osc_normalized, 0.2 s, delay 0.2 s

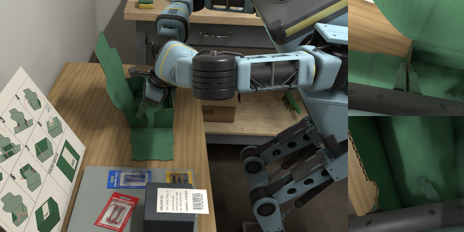R 497 -39 736, 1 13 -99, 100 3 1, 56. L 570 102 778, 42 1 -91, 3 -100 0, 3. Base. Camera 497 1166 1450, -3 -84 -54, -100 0 5

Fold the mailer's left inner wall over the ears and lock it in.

[-0.075, -0.003, 0.203, 0.000, -0.012, 0.002, -0.74, 0.000, 0.000, 0.000, 0.000, 0.000, 0.000, 0.94, 0.000, 0.000, 0.000]
